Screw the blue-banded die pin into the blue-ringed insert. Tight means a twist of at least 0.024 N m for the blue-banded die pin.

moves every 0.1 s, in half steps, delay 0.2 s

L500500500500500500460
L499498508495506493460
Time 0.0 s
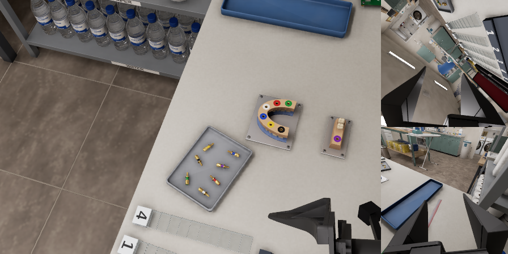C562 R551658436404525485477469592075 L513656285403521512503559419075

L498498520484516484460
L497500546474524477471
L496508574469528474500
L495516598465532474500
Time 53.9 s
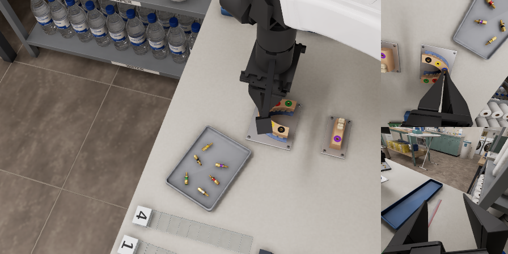C562 R551658436404525485477469592075 L516679346501600499405501531005

L500498500504616504500
L500498500502580504500
L500498500500536502500
hold
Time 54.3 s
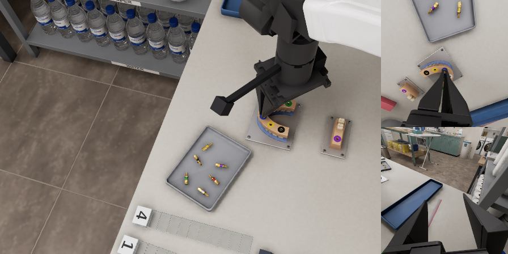C562 R551658436404525485477469592075 L516679346500600499463501593005

hold
L498496500500496500510
L498498500500486500508
L498498500500448500500
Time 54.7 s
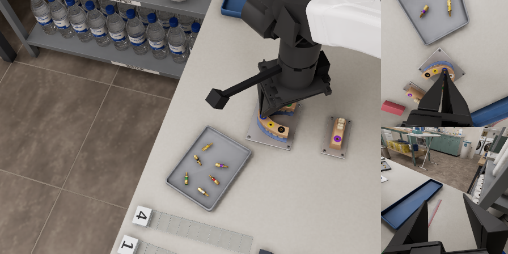C562 R551658436404525485477469592075 L516679346500600498470502596005

L498500498498408498500
L500500498496382498500
L502500500494376497500
L504500500496374498500
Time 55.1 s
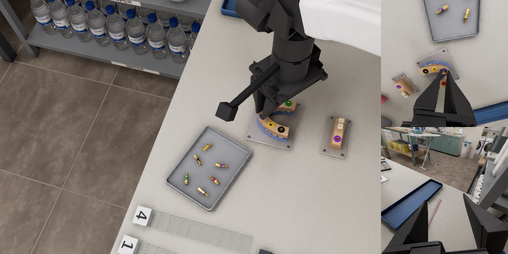C562 R551658436404525485477469592075 L515678346500600499435500576013

L504500502496374498500
L502500500496374498500
L500500500496376496500
L500500500496374496500
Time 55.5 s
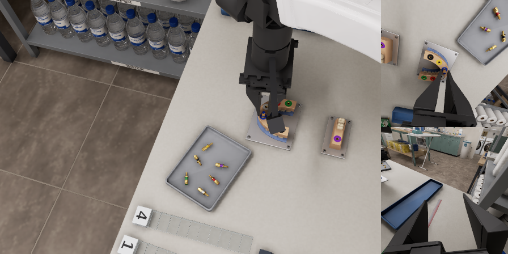C562 R551658436404525485477469592075 L516679347500600499400500504013

L502500500496374498500
L502498500496374498500
L500498502496374498500
L500500502496374498500
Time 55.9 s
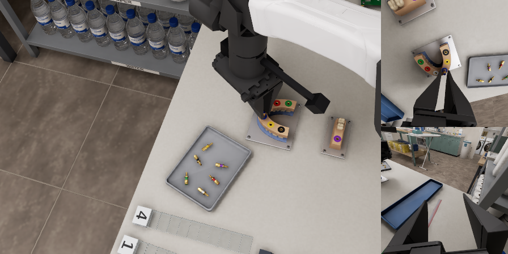C562 R551658436404525485477469592075 L515679347501600500429500429013

L500500502498376498500
L500500502498376498500
L498498502498382498487
L498498500498424498500
